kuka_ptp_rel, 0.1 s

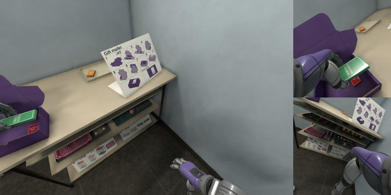R joints 5 54 -40 126 12 -39 34, 256 -133 750, -7 12 -99, 87 50 0, 96, tips 15 -12 123, 21 105 124, 4 106 126, -13 107 122. L joints -4 55 44 93 59 -65 11, 368 607 941, 6 -9 -99, -87 -49 -1, 51, tips 15 -13 124, 21 -80 125, 3 -79 125, -12 -78 121. Torso joints 468. Base. Camera 149 7 1357, 70 6 -72, 9 -100 0

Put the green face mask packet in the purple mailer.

L: PTP_REL {A1 -0.17, A2 0.04, A3 1.70, A4 -3.50, A5 1.40, A6 0.48, A7 -3.33}
L: GRIP(35.9)
